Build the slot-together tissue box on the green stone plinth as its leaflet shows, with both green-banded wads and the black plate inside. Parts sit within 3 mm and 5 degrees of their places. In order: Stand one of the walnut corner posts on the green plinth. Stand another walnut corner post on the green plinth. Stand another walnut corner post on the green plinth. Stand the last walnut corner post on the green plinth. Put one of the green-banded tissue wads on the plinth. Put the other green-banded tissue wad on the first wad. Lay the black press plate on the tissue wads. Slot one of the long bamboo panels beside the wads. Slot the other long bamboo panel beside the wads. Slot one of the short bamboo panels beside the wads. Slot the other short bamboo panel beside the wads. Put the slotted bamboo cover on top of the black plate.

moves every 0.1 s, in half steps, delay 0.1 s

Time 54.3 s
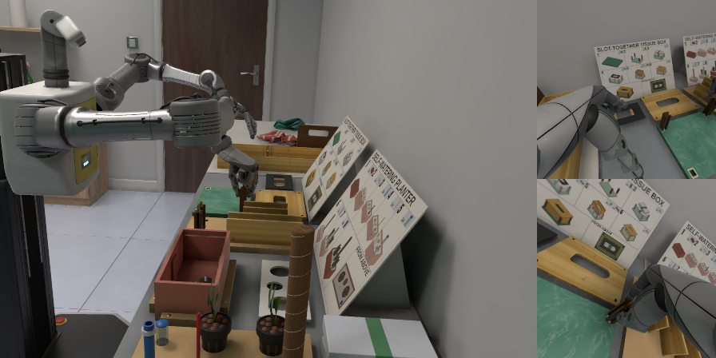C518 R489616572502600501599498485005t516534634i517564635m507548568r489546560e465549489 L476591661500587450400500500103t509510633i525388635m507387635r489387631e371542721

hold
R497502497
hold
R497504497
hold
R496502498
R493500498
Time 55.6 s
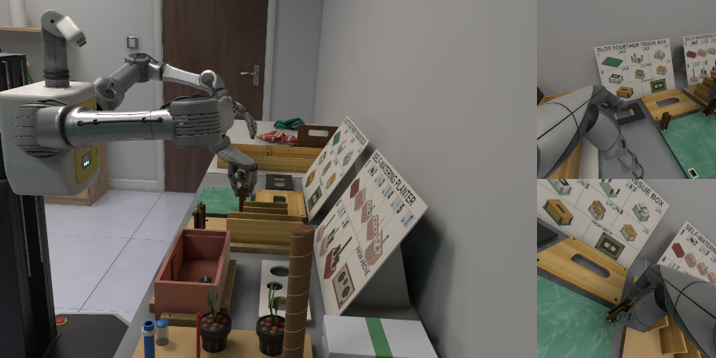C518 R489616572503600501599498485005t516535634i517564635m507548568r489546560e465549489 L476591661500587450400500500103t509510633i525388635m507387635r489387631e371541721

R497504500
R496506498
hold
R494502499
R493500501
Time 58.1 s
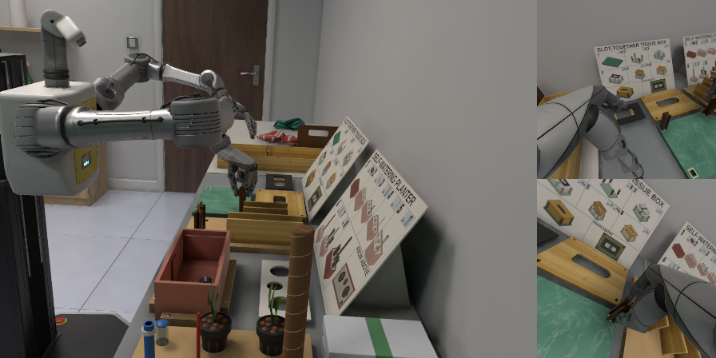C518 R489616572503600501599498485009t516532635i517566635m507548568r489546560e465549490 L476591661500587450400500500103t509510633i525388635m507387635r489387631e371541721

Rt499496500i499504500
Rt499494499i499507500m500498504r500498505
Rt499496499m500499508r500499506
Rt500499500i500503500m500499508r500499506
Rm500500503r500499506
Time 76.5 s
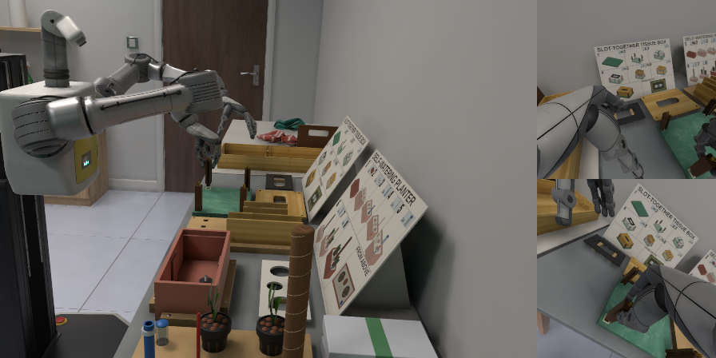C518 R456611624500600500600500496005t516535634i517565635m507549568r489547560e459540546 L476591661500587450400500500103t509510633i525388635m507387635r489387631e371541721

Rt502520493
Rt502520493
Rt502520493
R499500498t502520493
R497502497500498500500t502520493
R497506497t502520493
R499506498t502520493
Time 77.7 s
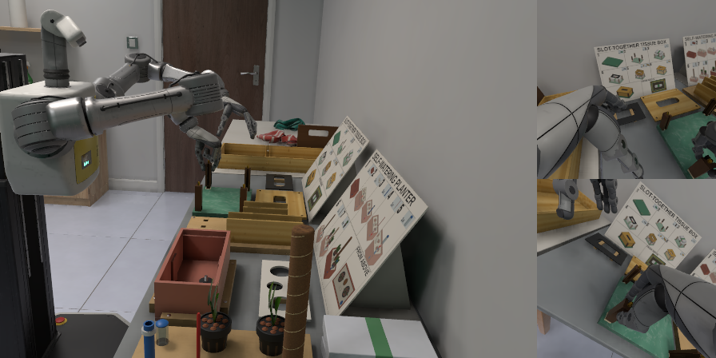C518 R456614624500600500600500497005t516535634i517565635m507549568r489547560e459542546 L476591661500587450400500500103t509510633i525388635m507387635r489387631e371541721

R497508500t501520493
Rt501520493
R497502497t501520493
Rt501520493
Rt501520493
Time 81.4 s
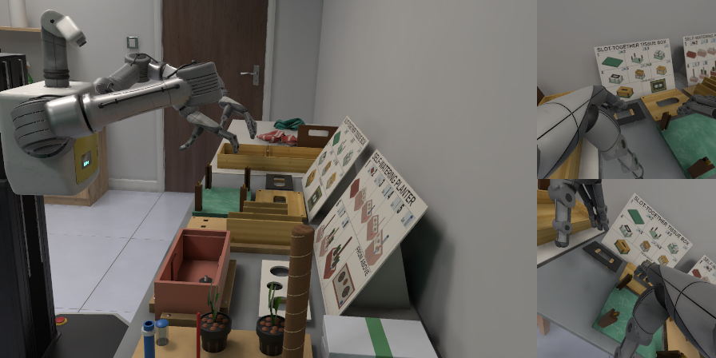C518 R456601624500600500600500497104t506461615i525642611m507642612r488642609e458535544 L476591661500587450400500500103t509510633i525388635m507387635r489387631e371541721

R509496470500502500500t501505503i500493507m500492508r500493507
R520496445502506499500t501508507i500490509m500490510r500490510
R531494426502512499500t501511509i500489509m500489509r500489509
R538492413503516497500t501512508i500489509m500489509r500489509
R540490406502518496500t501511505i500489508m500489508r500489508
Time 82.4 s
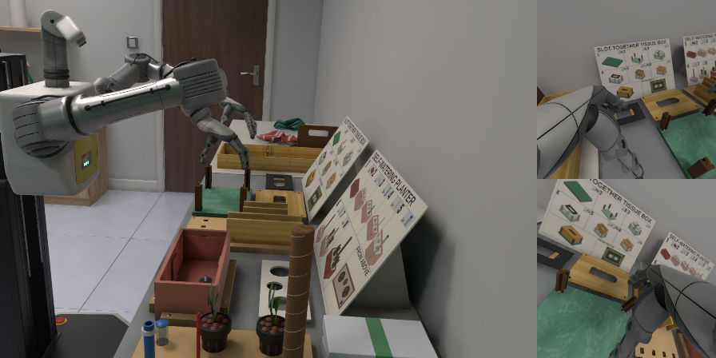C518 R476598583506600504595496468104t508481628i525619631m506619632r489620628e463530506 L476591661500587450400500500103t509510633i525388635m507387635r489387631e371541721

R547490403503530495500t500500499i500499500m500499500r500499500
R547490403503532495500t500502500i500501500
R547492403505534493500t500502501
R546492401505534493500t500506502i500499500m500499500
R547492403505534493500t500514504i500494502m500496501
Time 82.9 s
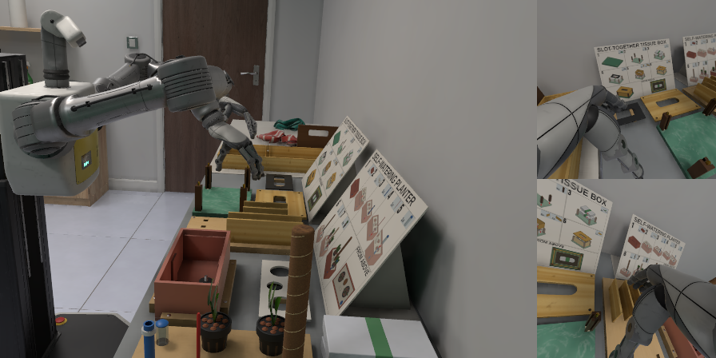C518 R487597560512599507583494444104t508482629i525618631m506618632r489619628e460529489 L476591661500587450400500500103t509510633i525388635m507387635r489387631e371542721

R547492403505534493500t499500500i501500500m500501500
R549494401505536493500t499503501i500498501m500501500
R547494403505536493500t499494499i500503499m500503500
R547494403504534492500m500501500
R547494403504534492500i500503499
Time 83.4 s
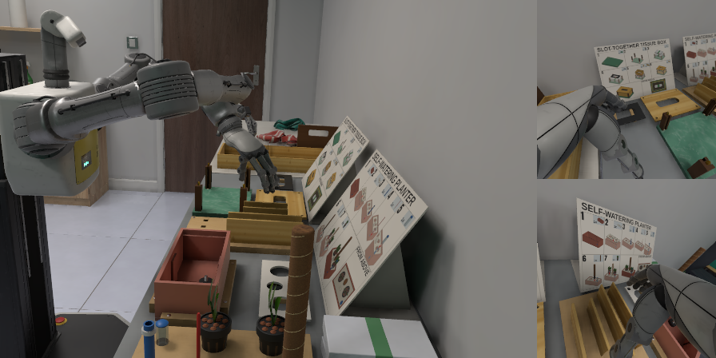C518 R502595532521598507558493419104t508485630i525617632m506619632r489619628e452531468 L476591661500587450400500500103t509510633i525388635m507387635r489387631e371542721

R547494403505534493500
R546496404505532493500
R547498403505532493500
R547498403505532493500
R544500402505530493500
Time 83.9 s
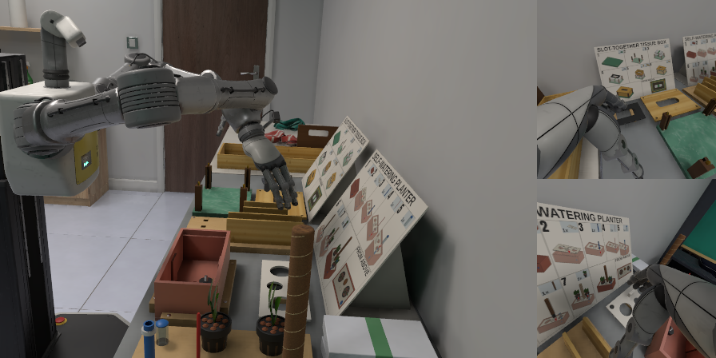C518 R516594506527596504530496405104t508484630i525618631m506619632r489619628e447534457 L476591661500587450400500500103t509510633i525388635m507387635r489387631e371542721

R543500401502528493500
R543502401502526493500
R543504401503524495500
R540506400503522495500
R538506400503520495500
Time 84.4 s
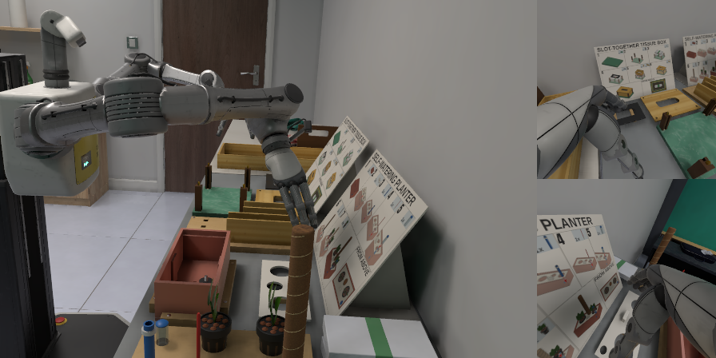C518 R528595479532595501507498400104t508484630i525618631m506619632r489619628e443537451 L476591661500587450400500500103t509510633i525388635m507387635r489387631e371542721

R538508400502516496500
R536510399502512496500
R535514397499508496500
R532516397
R528520398
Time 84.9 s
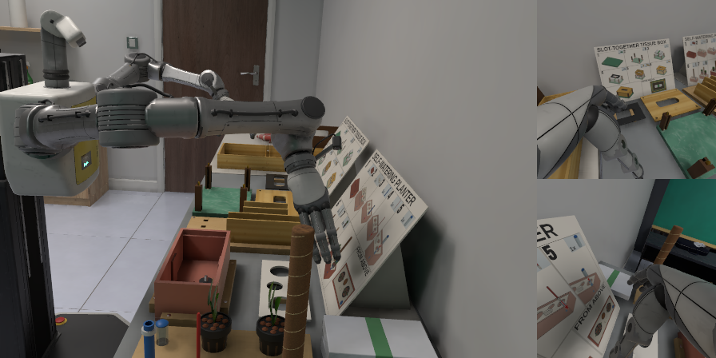C518 R537598454533594499497500400104t508484630i525618631m506619632r489619628e441540448 L476591661500587450400500500103t509510633i525388635m507387635r489387631e371542721

R523520399
R521524398
R520524404
R513524415
R507522430
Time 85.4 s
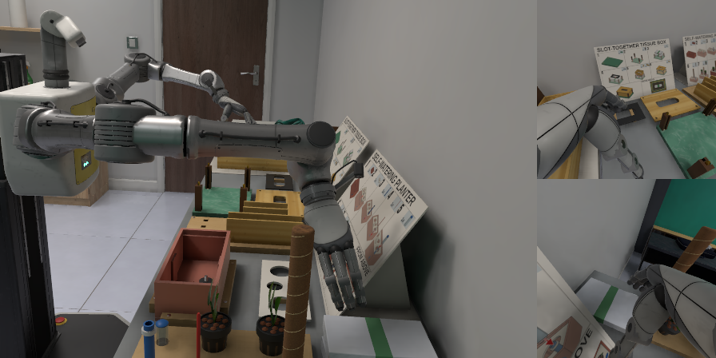C518 R544606425533594499496500400104t508484630i525618631m506619632r489619628e441548445 L476591661500587450400500500103t509510633i525388635m507387635r489387631e371542721

R505516449
R502510470
R500504490
R499500498
hold
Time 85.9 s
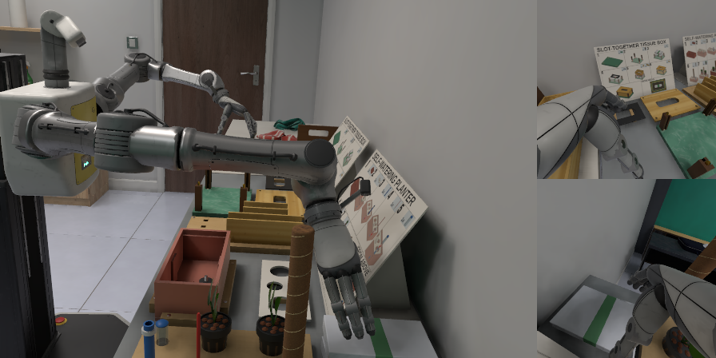C518 R545608418534594498497500400104t508484630i525618631m506619632r489619628e441550445 L476591661500587450400500500103t509510633i525388635m507387635r489387631e371542721

hold
hold
hold
R497496503
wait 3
R504518502502500499500
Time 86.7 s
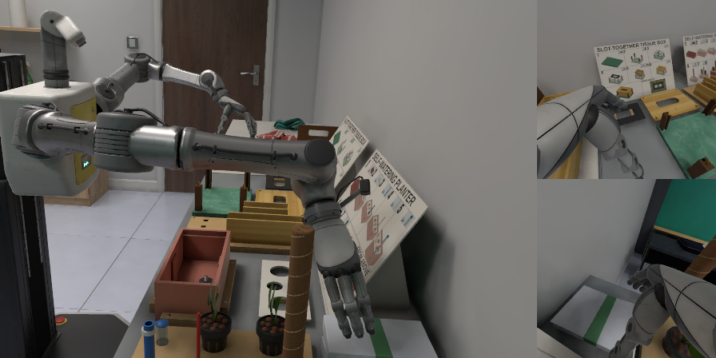C518 R545608418534594498497499400104t508484630i525618631m506619632r489619628e441550445 L476591661500587450400500500103t509510633i525388635m507387635r489387631e371542721

R513538503
R517550502
R517550502
R513546500500500500500
R511534501
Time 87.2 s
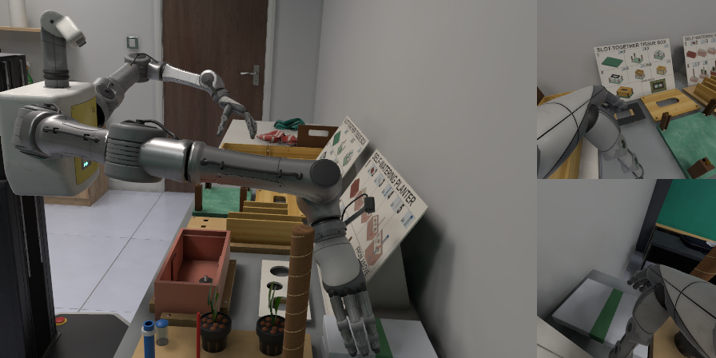C518 R548618418534594499497500400104t508484630i525618631m506619632r489619628e445556448 L476591661500587450400500500103t509510633i525388635m507387635r489387631e371542721

R506520501
hold
hold
hold
hold
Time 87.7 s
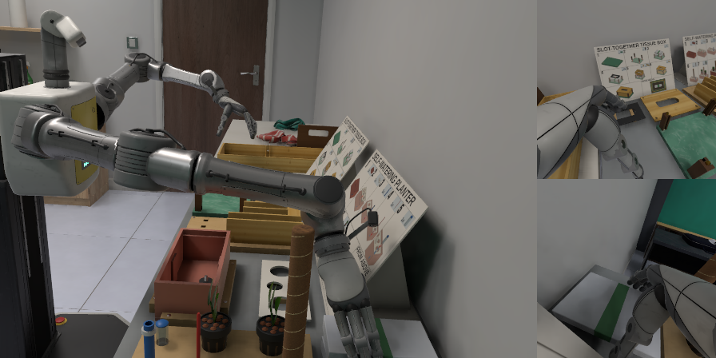C518 R550623418534594499497500400104t508484630i525618631m506619632r489619628e447560451 L476591661500587450400500500103t509510633i525388635m507387635r489387631e371542721

Rt500504502i500497502m500497502r500497502
Rt501506503i500495503m500495503r500496503
Ri500494503m500495503r500496503
Rt501505502i500494503m500494502r500495502
Rt501504501i500495501m500494500r500494501
Rt500499500i500498501m500495500r500494500
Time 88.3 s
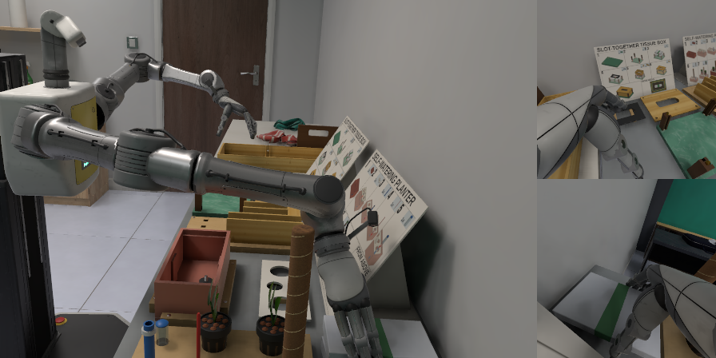C518 R550623418534594499497500400104t509490633i525612635m506612636r489613631e447560451 L476591661500587450400500500103t509510633i525388635m507387635r489387631e371542721

Ri500501500m500501500r500495500
Rt500508502i500499500m500501500
Rt500515504i500494502m500497501
Rt500520504i499491503m500495501r500497500
Rt500517503r500496501
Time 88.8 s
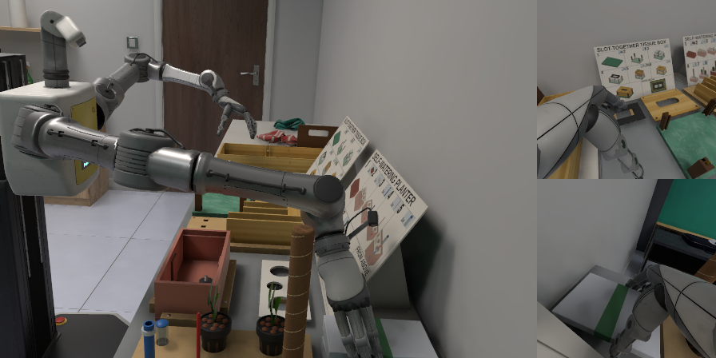C518 R550623418534594499497500400102t509492634i525610636m506609636r489609631e447560451 L476591661500587450400500500103t509510633i525388635m507387635r489387631e371542721

Rt500517503i499489502m500494500r500495501
Rt499516503m500494500
Rt499516503
Rt499516503i500493502m500497500
R498490501t499517503i500495501m500498500
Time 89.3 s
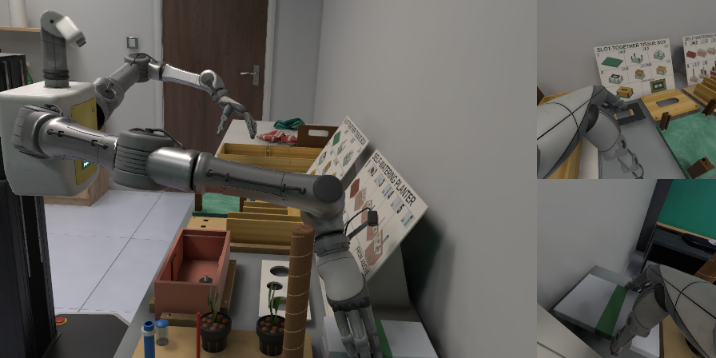C518 R550623418534594499497500400095t509494634i525605637m506605636r489605632e447560451 L476591661500587450400500500103t509510633i525388635m507387635r489387631e371542721

R496474501t498516502i500495501r500498500
R492456499t498514502
R489446499t498513502i499494501m500497500r500497500
R487436500t497511501
R487428500t497510501i500499500m500495500r500496500
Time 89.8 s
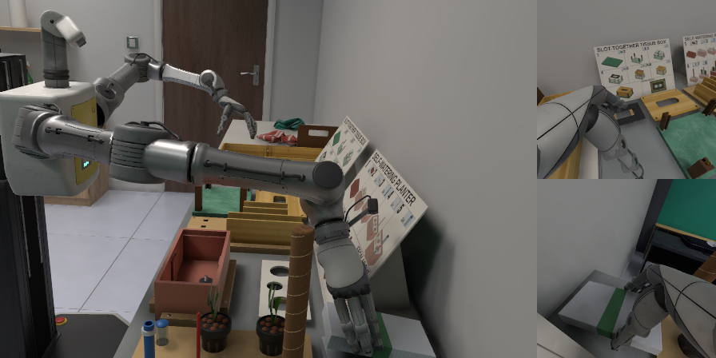C518 R549614418535594499497500400086t510500636i525598638m506606636r489605632e445553448 L476591661500587450400500500103t509510633i525388635m507387635r489387631e371542721

R484418500t496509501i501506499m500494500r500494501
R482406499t496509500m500493500r500493501
R474396500t495508500i500502499m501495500r501495501
R471394503t495509500
R465396508t495509500
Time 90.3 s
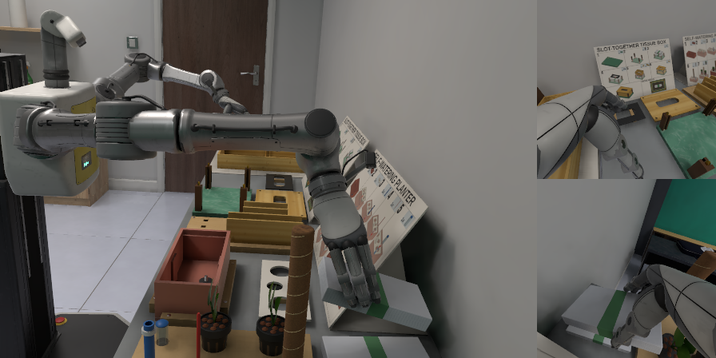C518 R545593418535594499497500400086t510500635i525599638m506605636r488604632e440544445 L476591661500587450400500500103t509510633i525388635m507387635r489387631e371542721

R459402516t495510501i500503499
R453414528t494510500m500495500
R447430540t494510500i500505498
R444450558t494510500
R442470575t494510500i500504498
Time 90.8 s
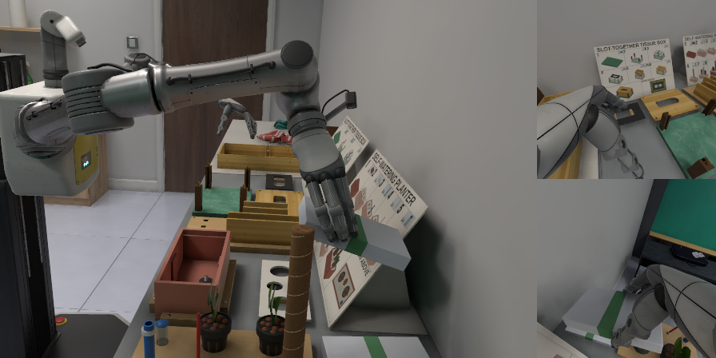C518 R534569424535594499497500400083t510501635i524595639m507605636r489604632e430532440 L476591661500587450400500500103t509510633i525388635m507387635r489387631e371542721

R441486586501496502500t493510500i501504498
R443498592501490502500t493510500i501504498m500494500
R450504594501484502500t493510500i501504498
R453510597503480503500t493509500i500503498m500495500
R456514598503476503500t492509500
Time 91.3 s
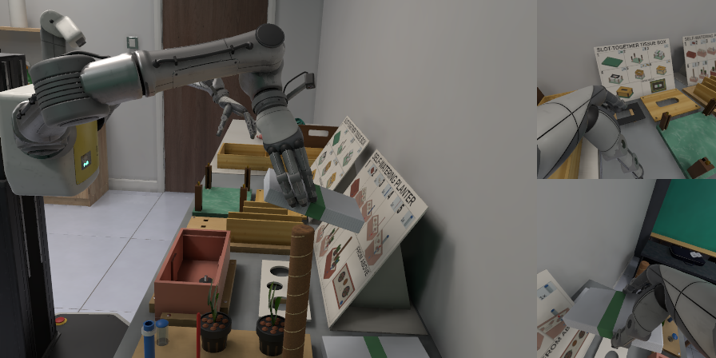C518 R518566449536593501505499400082t510501635i525594639m507604636r489604632e421528435 L476591661500587450400500500103t509510633i525388635m507387635r489387631e371542721

R458516598501472502500t492510500
R460516600501470502500t492511500i500500499m500494500
R461516598501468502500t492511500m500493500e503494503
R462518600501466502500t492511499i500499500e507496505
R462518600501464502500t492511499i500499500e511500507
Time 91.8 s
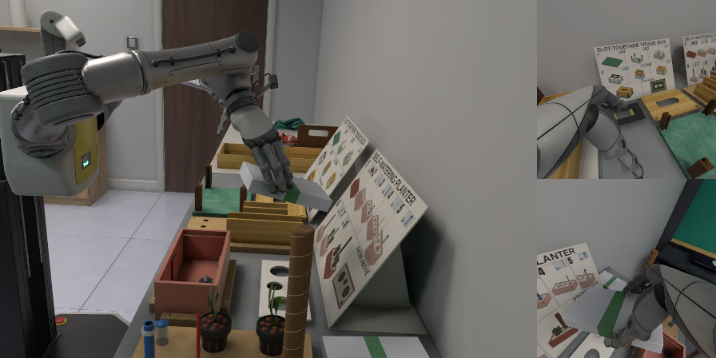C518 R509570473534594509528499404083t510501635i525596637m507604636r489604632e420528435 L476591661500587450400500500103t509510633i525388635m507387635r489387631e371542721

R465518600503462503500t492512499i500498500m500493500e515502509
R466518597504462502500t492513500i500498500m500492500e516496513
R467518596503462500500t492514500i500498500m500491500
R467516596501460502500t492514500i500498500
R468516598501460502500t492514500
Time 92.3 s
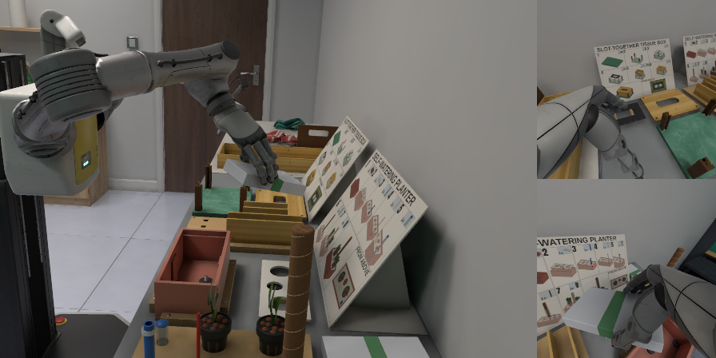C518 R499575502528594521561499421081t511502634i525593637m507604636r489604632e424527438 L476591661500587450400500500103t509510633i525388635m507387635r489387631e371542721

R471516595503462500500t492514499m501491499
R471516595503462500500t492514499
R470516596500462500500t492514499i500499499m500490499
R470516596500462500500t492515499i500498499m500489500r500496500
R470516599503462500500t492516499i500497499m500489500e541504539
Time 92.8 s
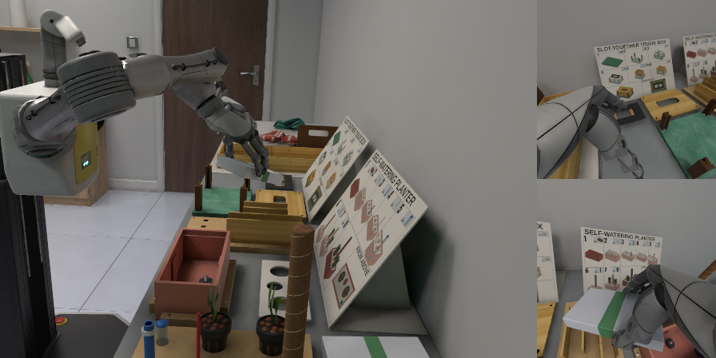C518 R491579528519594528584499446079t511502634i525592636m507603635r489603632e434528446 L476591661500587450400500500103t509510633i525388635m507387635r489387631e371542721

R471518601503464500500t493517499i500497500m500487500r500496500e545502546
R471518601503464500500t493518499i500497500e547504552
R471516601501466502500t493518499r500496500
R471516601500470500500t493517499
R472518599502472499500t493517499r500496500
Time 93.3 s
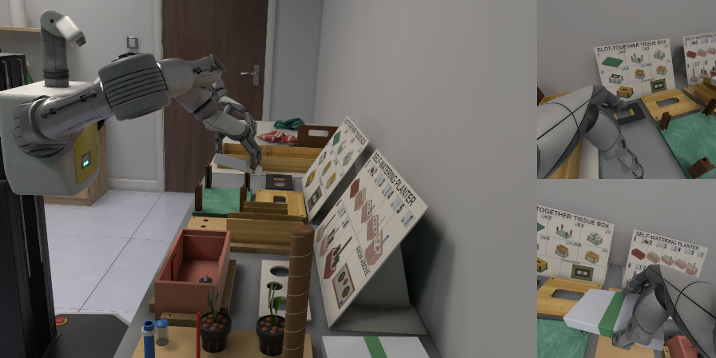C518 R484584553509594533596500473076t511503633i525588636m507602636r489602632e444528457 L476591661500587450400500500103t509510633i525388635m507387635r489387631e371541721

R471518601503474500500t492517499r500495500
R471520598503478500500t492517499
R471522598502480499500t492517499
R473526591502486499500t492517499r501495500
R475530580t492517499e531512586
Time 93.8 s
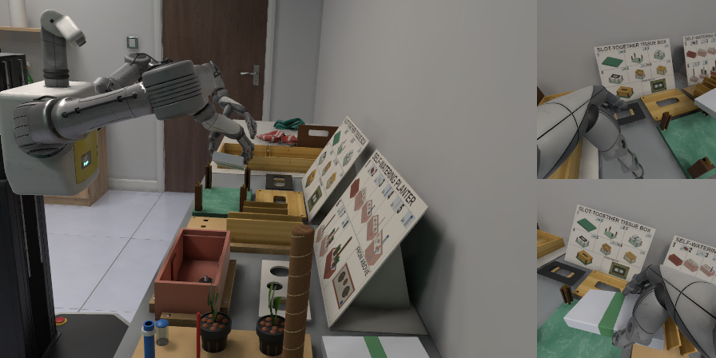C518 R477590580502594534600500495075t511504633i525588636m507601636r489601631e457531478 L476591661500587450400500500103t509510633i525388635m507387635r489387631e371541721

R479532560t492517499e523512569
R486532537t492517499
R493522516t492517499
R497510503t492517499
Rt492517499m501489499
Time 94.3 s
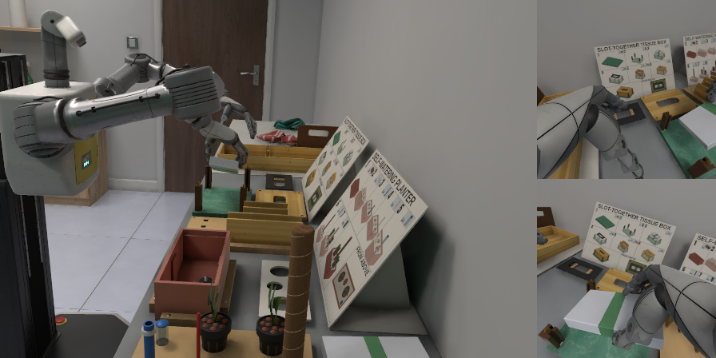C518 R473598595501594534600499498075t511504633i525588636m507601636r490601631e462534494 L476591661500587450400500500103t509510633i525388635m507387635r489387631e371542721

R497498497t492517499r500495501
Rt492517499
Rt492517499
Rt492517499r500496500
R498498494t492517499
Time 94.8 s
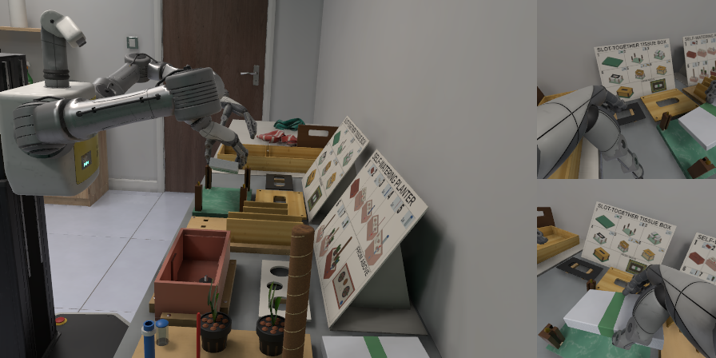C518 R473598595501594535600499498074t511504633i525588636m508601636r490601632e462534494 L476591661500587450400500500103t509510633i525388635m507387635r489387631e371542721

Rt492517499
Rt492517499r500495500
Rt492517499
Rt492517499
R499500498t492517499
R497518497505500496500t492517499
R494540499508500491500t492517499
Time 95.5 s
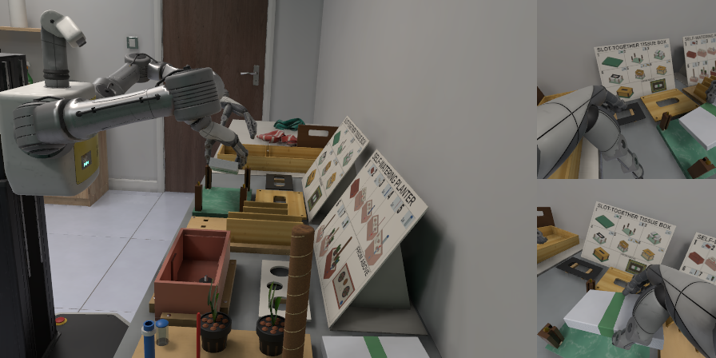C518 R473598594501594535600499498074t511504633i525588636m508601636r490601631e462535493 L476591661500587450400500500103t509510633i525388635m507387635r489387631e371542721

R493556501513502487500t492517499
R493562501514502486500t492517499
R492554499511502488500t492517499
R493540498508502491500t492517499
R494530499t492517499
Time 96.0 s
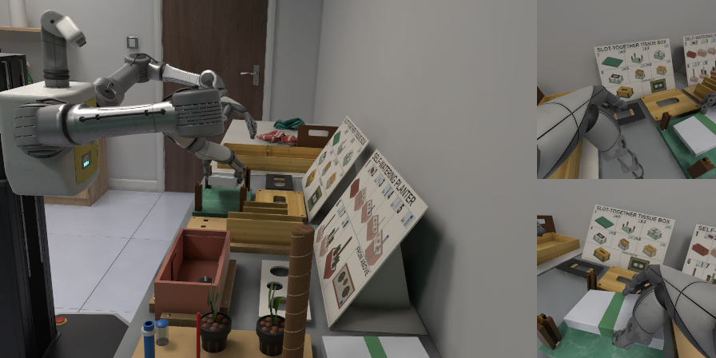C518 R472613595511589544599489496074t511504633i525588636m508601636r490601631e466547495 L476591661500587450400500500103t509510633i525388635m507387635r489387631e371542721

R496520498t492517499
R497510497t491517499
Rt491517499
Rt491517499i501500500
Rt491517499
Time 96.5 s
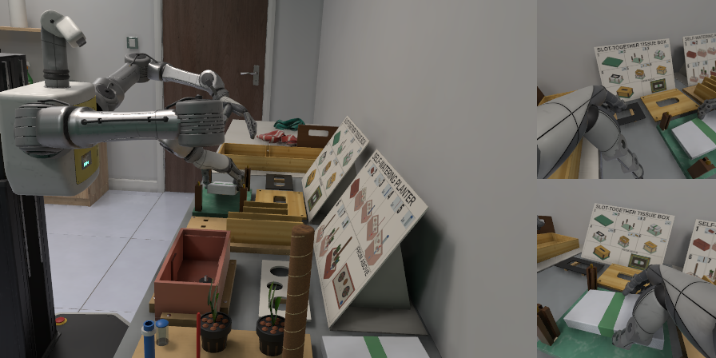C518 R472617595513588545599488496074t511504633i525588636m508601636r490601631e466550495 L476591661500587450400500500103t509510633i525388635m507387635r489387631e371542721

R499498498t491517499i499500500
R500500500t491517499
R502502499t491517499
R502506496502498499500t491517499
R499506493t491517499
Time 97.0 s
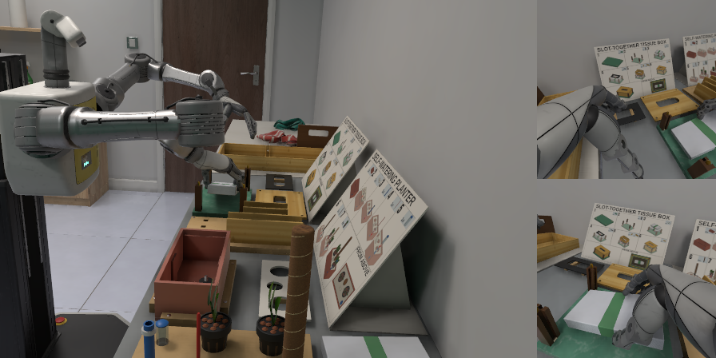C518 R472617595513589545599488496074t511504633i524588636m508601636r490601631e466550495 L476591661500587450400500500103t509510633i525388635m507387635r489387631e371542721

R498506494t491517499
R498506494t491517499i500499500
R498506494t491517499
R498508494t491517499
R498508494t491517499
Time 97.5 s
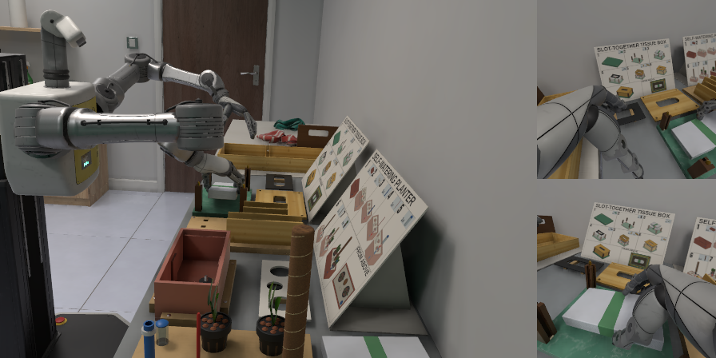C518 R472619594513588546599487496074t511504633i525588636m507601636r490601631e466552494 L476591661500587450400500500103t509510633i525388635m507387635r489387631e371542721

R498508494t491518499
R498508494t491517499
R498508494t491517499
R497508497t491518499
R497506497t491518499
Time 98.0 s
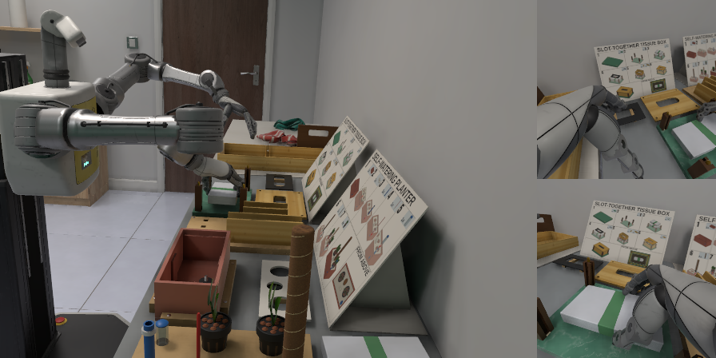C518 R472622593513588546599487496074t511504633i525588636m508601636r489601631e466554493 L476591661500587450400500500103t509510633i525388635m507387635r489387631e371542721

R499506496t491518499
R498506494t491518499
R499504496t491518499m499490500r501495500
Rt491518499
Rt491518499i501500500
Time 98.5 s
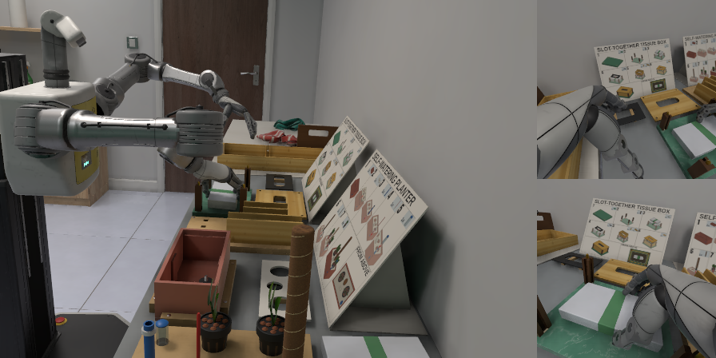C518 R472624592513588546599487497074t511504633i525588636m508600636r490601631e466555493 L476591661500587450400500500103t509510633i525388635m507387635r489387631e371542721

Rt491518499
Rt491517499i499500500
R497500500497502497500t491517499
R496500501498504494500t491517499
R496502501499504493500t491518499i500499500
R497502500501502494500t491517499
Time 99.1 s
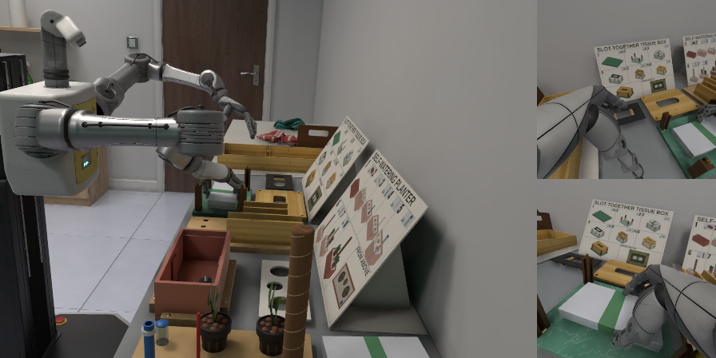C518 R472624593516588545599484495074t511504633i524588636m507600636r490601631e466555494 L476591661500587450400500500103t509510633i525388635m507387635r489387631e371542721

R497500500t491518499
Rt491517499
Rt491517499
Rt491517499
Rt493513500m500493500r501496500
Rt498504500m500497500r500499500
Rt500499500m500501500r500501500
Ri500501500
Ri500502500m500501500
Rt500499500r500501500
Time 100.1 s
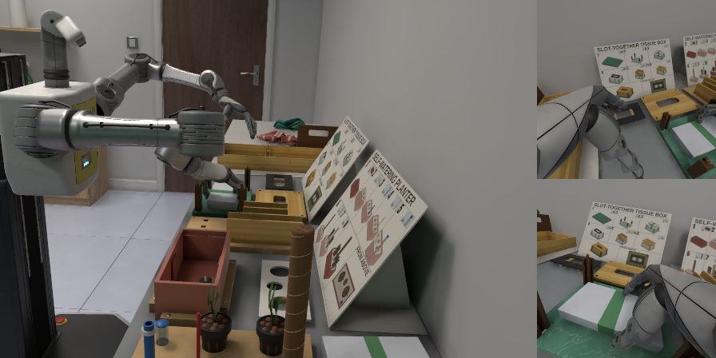C518 R472624593518588544598483495079t510501633i525588636m508603635r490604631e467556496 L476591661500587450400500500103t509510633i525388635m507387635r489387631e371542721

Rt500498500i500504500m500502500r500502500
Rt499495500i500509500m499506500r500505500
Rt499492500i500515500m499511500r499506500
Rt499492500i500517500m499512499r499511498
Rt499492498i500515498m499510496r499511496
Rt499492496i500511496m500508494r500510495
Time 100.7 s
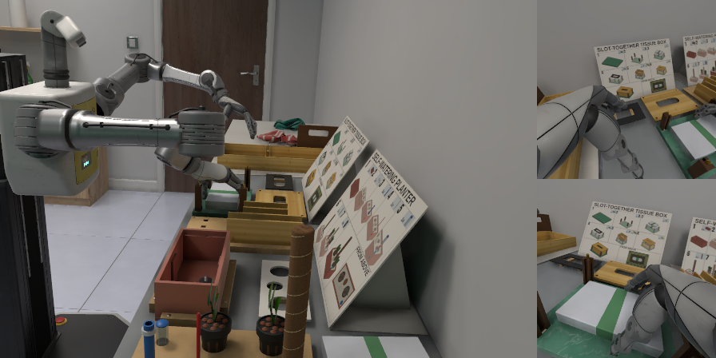C518 R472624593518588544598483495104t509491633i525609636m507616635r489615630e467556496 L476591661500587450400500500103t509510633i525388635m507387635r489387631e371542721

Rt499495497i500507496m500505496
Rt500498499i501509496m500501499r500502499
Rm500499501r500499501
Rm500498501r500498501
Rm500497502r500498501
